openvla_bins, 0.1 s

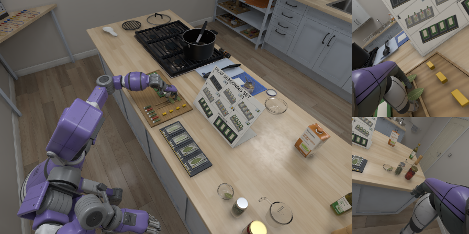R -121 367 719, 1 66 75, 100 0 -1, 96, tips 15 -12 123, 21 106 124, 4 106 125, -13 107 122. L -27 -119 1447, 1 65 76, -87 38 -32, 19, tips 15 -23 125, 15 -71 126, 6 -44 74, -10 -41 66. Base. Camera 1953, 0 -66 -75

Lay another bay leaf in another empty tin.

128 128 128 128 128 128 255 128 128 128 128 128 128 128 128 128 128 128 128 128 129 129 128 128 128 27 128 127 128 128 129 128 128 128 128 128 128 128 128 128 128
